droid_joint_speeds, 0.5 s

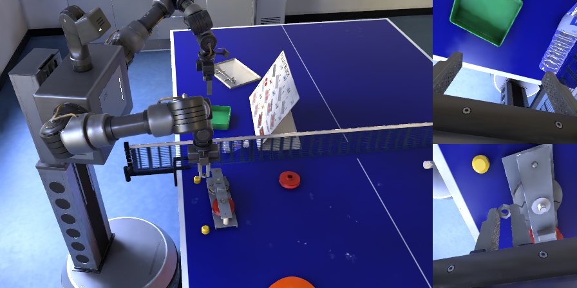R joints 105 -1 -120 106 -58 6 -87, 442 -25 96, 0 0 -100, 98 21 0, 16. L joints 132 57 -125 129 -77 18 -6, 401 378 236, -1 0 -100, 27 -96 0, 110. Torso joints 694. Camera 641 -1153 1160, -10 77 -63, 99 12 -1

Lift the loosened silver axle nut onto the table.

[-0.32, 0.00, 0.07, 0.01, -0.15, -0.28, 1.81, 0.92, -0.01, 0.00, 0.00, 0.00, 0.01, -0.01, 0.00, 0.00, 0.004]
